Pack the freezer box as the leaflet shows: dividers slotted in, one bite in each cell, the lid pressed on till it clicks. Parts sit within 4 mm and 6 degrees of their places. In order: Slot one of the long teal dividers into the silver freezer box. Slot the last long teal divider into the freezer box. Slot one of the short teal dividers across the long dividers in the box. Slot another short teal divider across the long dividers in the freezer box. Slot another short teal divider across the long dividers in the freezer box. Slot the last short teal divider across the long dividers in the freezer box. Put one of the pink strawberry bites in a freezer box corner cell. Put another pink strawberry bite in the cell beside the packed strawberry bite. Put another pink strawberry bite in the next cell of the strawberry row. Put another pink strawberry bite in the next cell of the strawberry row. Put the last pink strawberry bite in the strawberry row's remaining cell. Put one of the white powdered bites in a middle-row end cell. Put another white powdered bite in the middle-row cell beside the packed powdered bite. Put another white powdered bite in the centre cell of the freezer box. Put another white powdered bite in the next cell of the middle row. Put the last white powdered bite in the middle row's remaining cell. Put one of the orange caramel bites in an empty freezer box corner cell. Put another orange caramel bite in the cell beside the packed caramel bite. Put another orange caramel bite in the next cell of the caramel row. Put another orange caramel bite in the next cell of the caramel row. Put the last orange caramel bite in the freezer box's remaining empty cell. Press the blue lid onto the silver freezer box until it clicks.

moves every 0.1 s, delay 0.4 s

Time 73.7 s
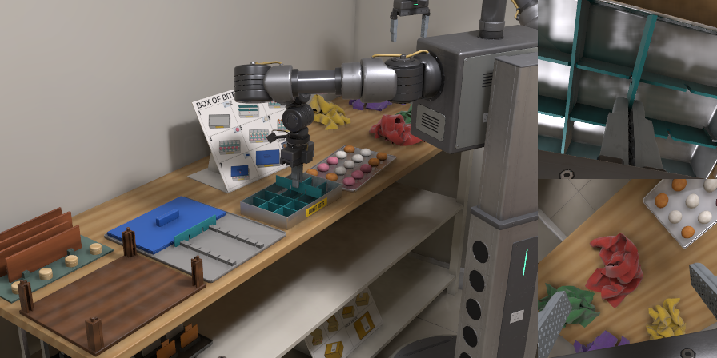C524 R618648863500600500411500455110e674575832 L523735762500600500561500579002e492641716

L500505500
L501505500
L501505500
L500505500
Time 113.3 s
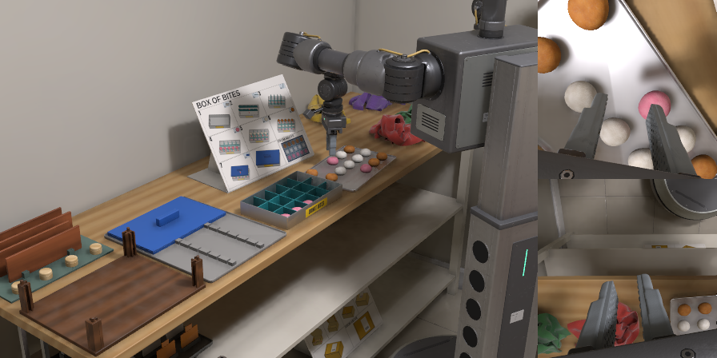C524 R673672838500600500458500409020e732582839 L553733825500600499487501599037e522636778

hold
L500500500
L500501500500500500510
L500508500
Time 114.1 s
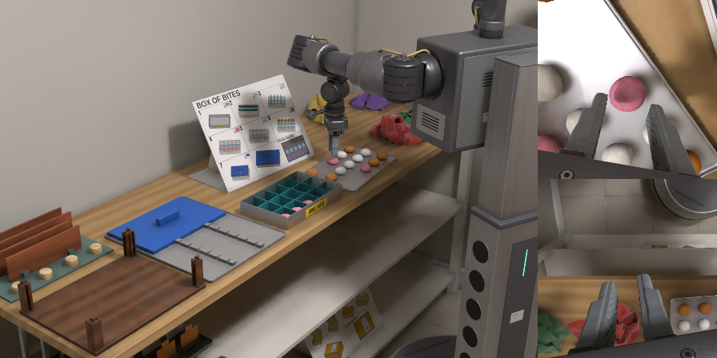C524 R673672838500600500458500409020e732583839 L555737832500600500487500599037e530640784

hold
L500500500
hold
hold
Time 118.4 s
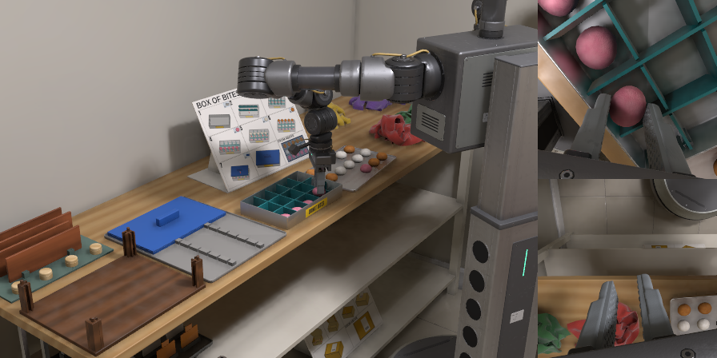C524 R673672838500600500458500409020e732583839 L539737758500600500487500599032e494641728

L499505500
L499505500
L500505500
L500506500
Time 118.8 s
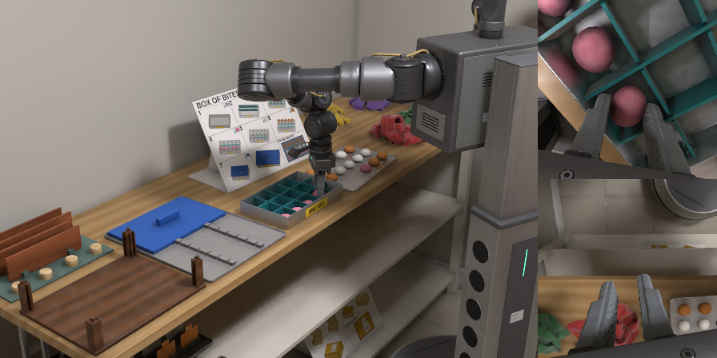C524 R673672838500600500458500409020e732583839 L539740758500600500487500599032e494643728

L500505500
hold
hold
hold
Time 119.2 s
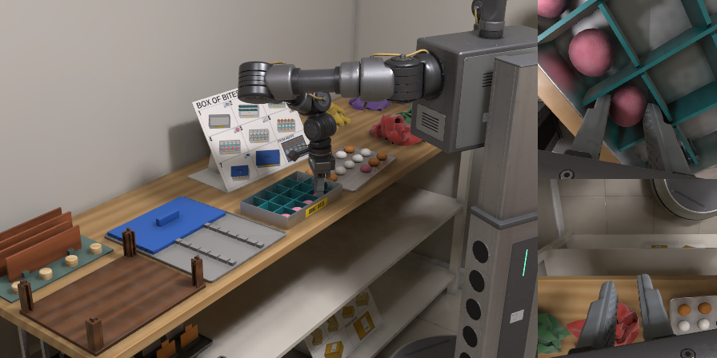C524 R673671838500600500458500409020e732583839 L539742758500600500487500599032e494644728

L500500500500500500505
hold
hold
hold
L500491499
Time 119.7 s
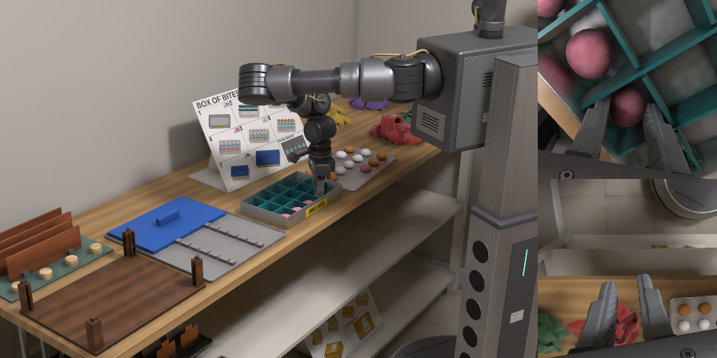C524 R673671838500600500458500409020e732583839 L539743758500600500487500599032e494645728

L500477499e498481499
L507470509
L518474524
L527484536
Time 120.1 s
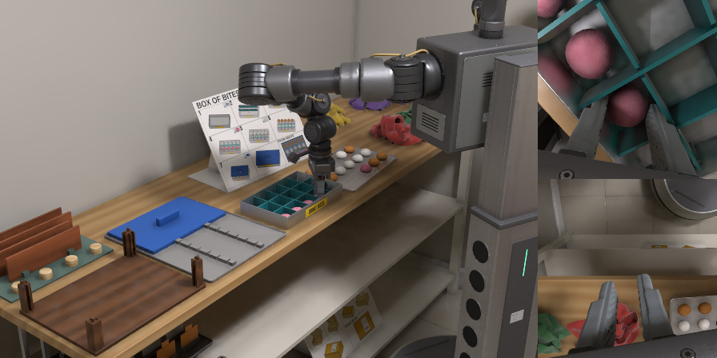C524 R673672838500600500458500409020e732583839 L539743758500600500487500599037e494645728

L532493543
L534498545
L534500545
L534500545e532498550
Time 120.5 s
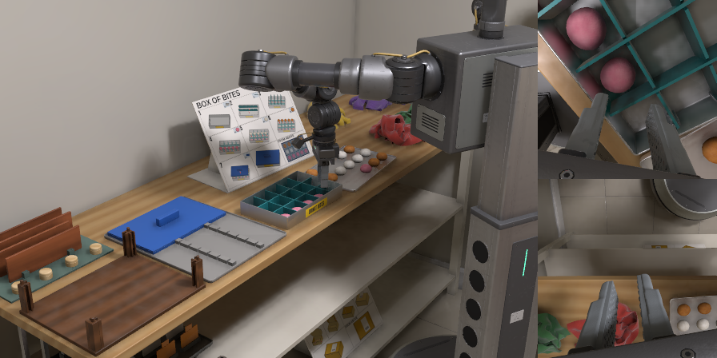C524 R673671838500600500458500409020e732583839 L543732764500600500487500599037e495638734

L533500545e533496546
L534499545
L534500544
L533502544
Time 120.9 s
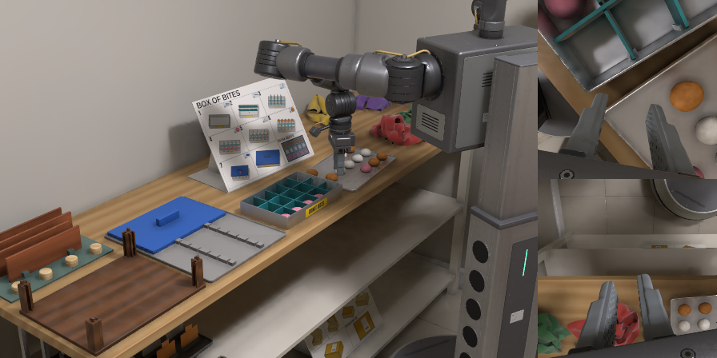C524 R673672838500600500458500409020e732583839 L557732782500600500487500599037e505637758

L531504543
L526508536
L519513525
L511512514
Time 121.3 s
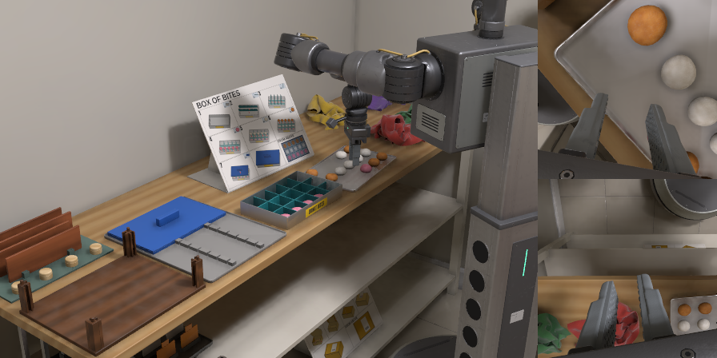C524 R673672838500600500458500409020e732583839 L571732801500600499487501599037e520636776

L504507506
hold
hold
hold
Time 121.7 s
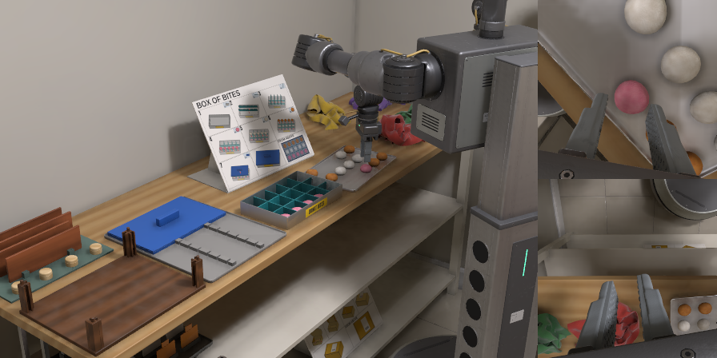C524 R673672838500600500458500409020e732583839 L581736814500600499487501599037e533640787

L500507500500500500510
L500514500
L500516499
L500513500
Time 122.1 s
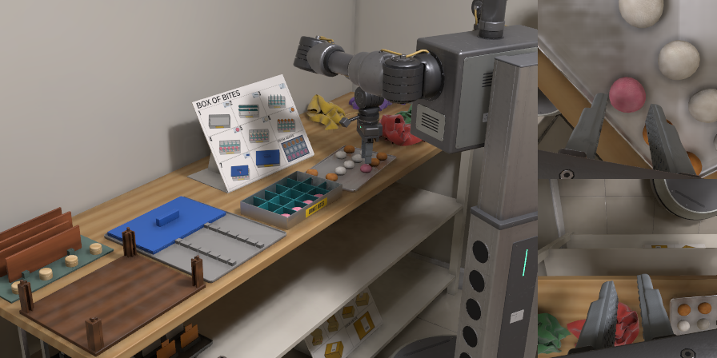C524 R673671838500600500458500409020e732583839 L581737815500600500487500599037e534641788

L500508500
hold
hold
hold
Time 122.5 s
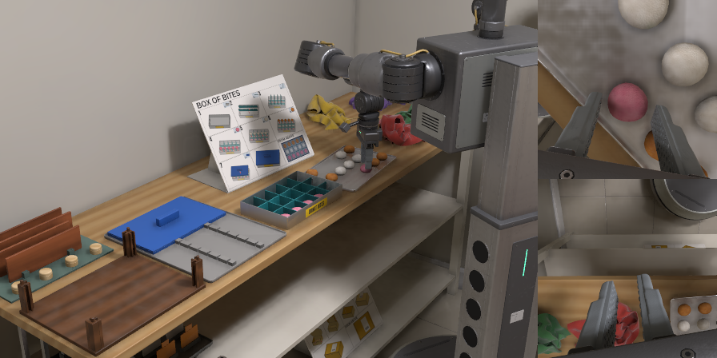C524 R673672838500600500458500409020e732583839 L581742815500600500487500599047e535644788

hold
hold
L500500500500500500484
hold
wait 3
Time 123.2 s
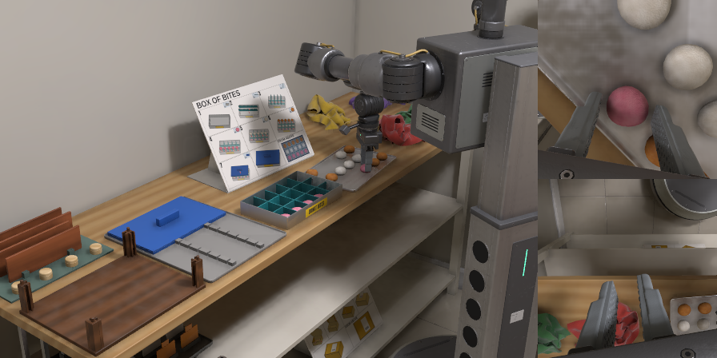C524 R673672838500600500458500409020e732583839 L581743815500600500487500599047e535646788

hold
hold
hold
L500484499e498486500
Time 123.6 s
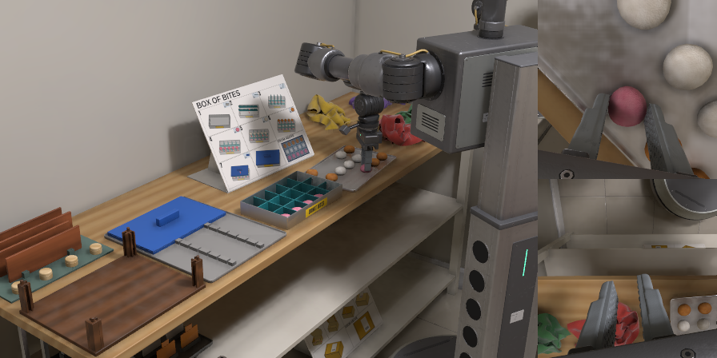C524 R673672838500600500458500409020e732583839 L581743815500600500487500599033e535646788

L498470497e494476498
L489465486e483472490
L480470472e472476481
L472479461
L468490457
L467497455
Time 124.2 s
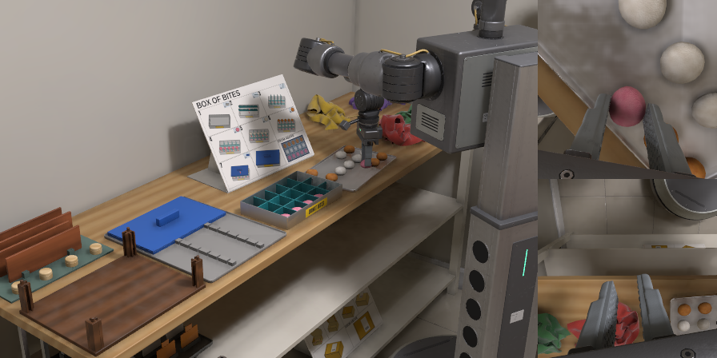C524 R673672838500600500458500409020e732583839 L581737815500600500487500599032e534641787

L467499456
L468501455
L468502455e470499458
L469505457
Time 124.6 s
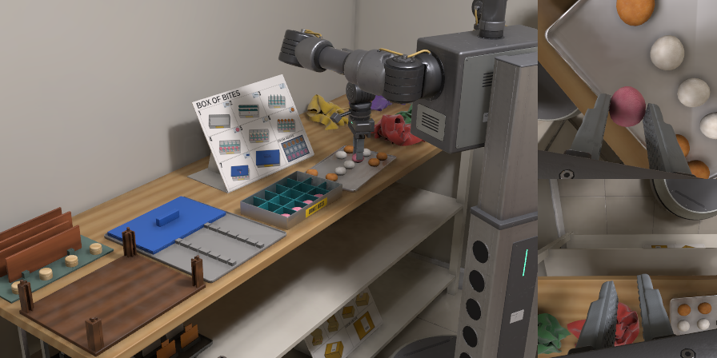C524 R673671838500600500458500409020e732583839 L571728801500600500487500599032e521634777

L471509460
L479514470
L487517482
L494512492
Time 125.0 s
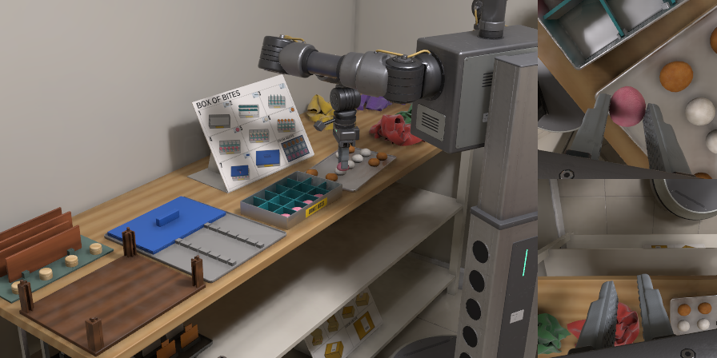C524 R673672838499600500458500409020e733583838 L557728782500600500487500599032e507634760

L498505498
hold
hold
hold
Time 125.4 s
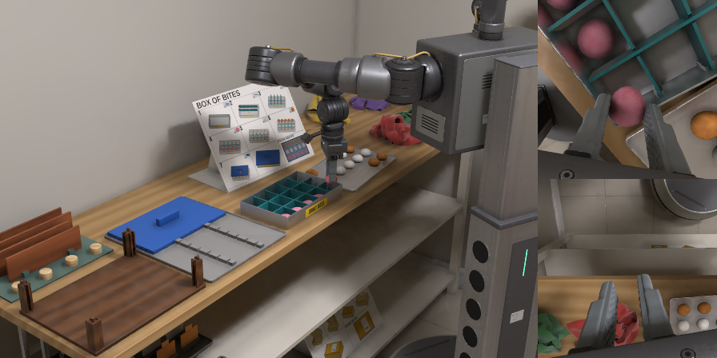C524 R672671838500600500458500409020e733583838 L548734769500600500487500599032e499639745

L500501500
L500503500
L501505501
L501506500
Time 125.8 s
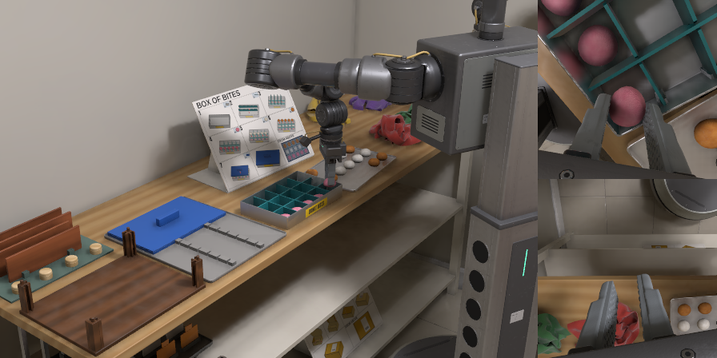C524 R673672838500600500458500409020e733583838 L548735769500600500487500599032e499640745

L500506500
L499505500
L500505500
L500505500
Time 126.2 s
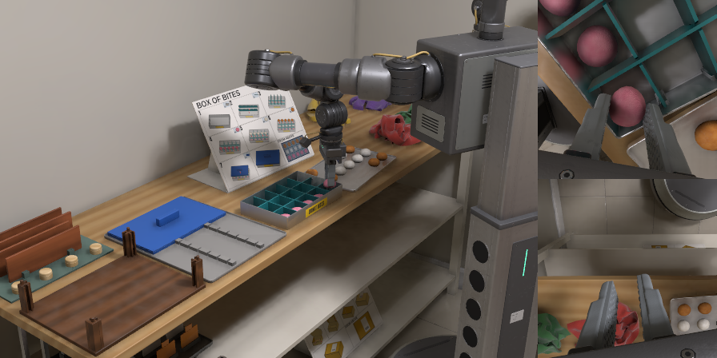C524 R673672838500600500458500409020e733583838 L548736769500600500487500599032e499641745

L500506500
L499506499
L499505499
L499505500
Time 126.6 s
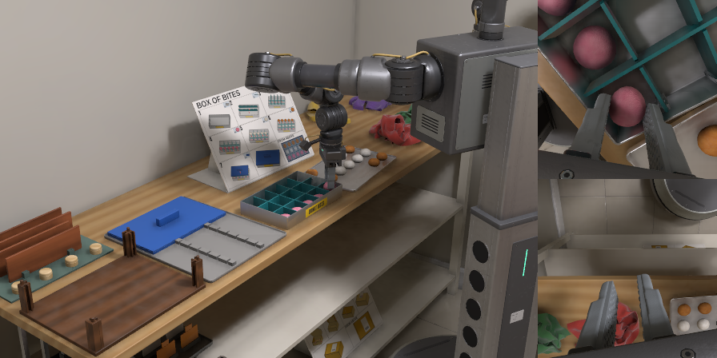C524 R673671838500600500458500409020e733583838 L548738769500600500487500599032e499642745

L500505500
L500506500
hold
L500502500
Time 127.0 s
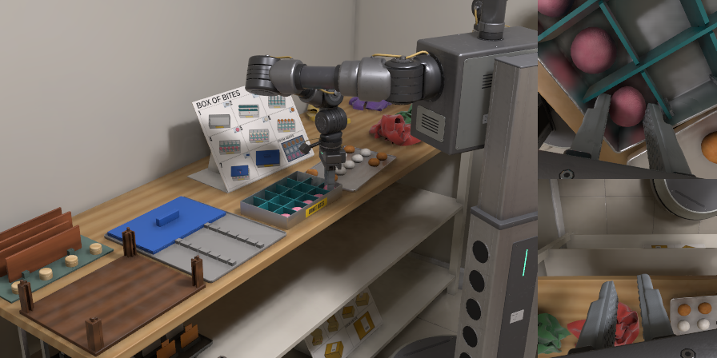C524 R673672838500600500458500409020e733583838 L547741769500600500487500599032e499644745

hold
hold
hold
L500500500500500500505
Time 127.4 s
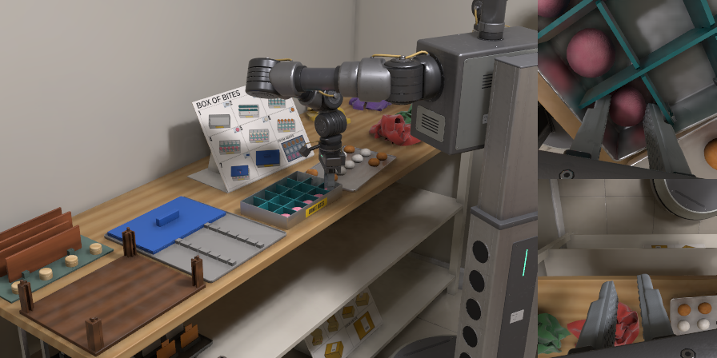C524 R673672838500600500458500409020e733583838 L547743769500600500487500599032e499646744

hold
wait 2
L500492500
L500478500
L503471508e501475507
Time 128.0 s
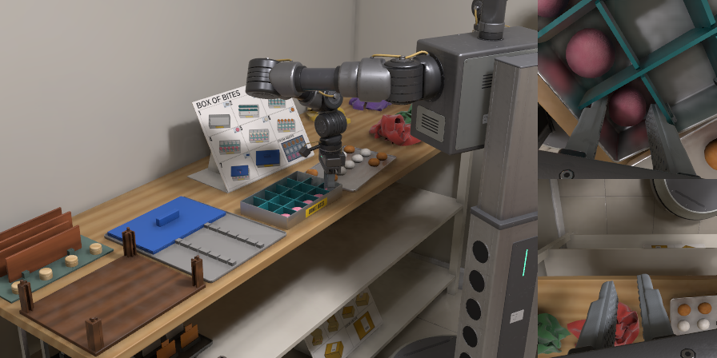C524 R673672838500600500458500409020e733583838 L547743769500600500487500599037e499646744

L508474523e508476521
L512482538e515484532
L514492546e520492537
L515498550
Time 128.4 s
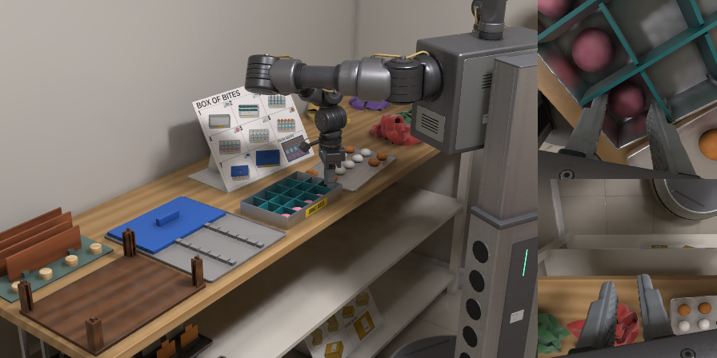C524 R672672838500600500458500409020e733583838 L547738769500600500487500599037e499643744

L515500550
L515502548501500500500
L515505546
L513509539
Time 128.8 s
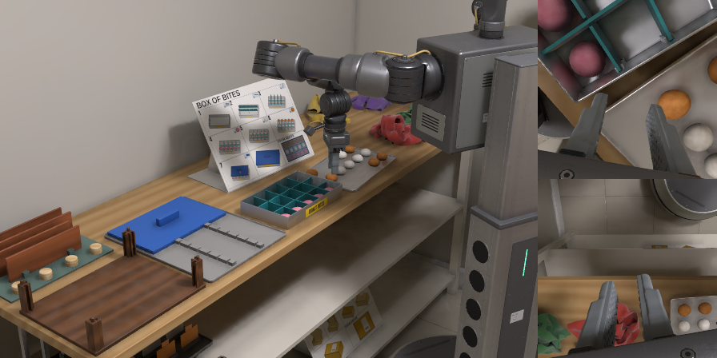C524 R673672838500600500458500409020e732583839 L552731785500600499487501599037e504636755

L509512528
L504511515
L501507505
hold
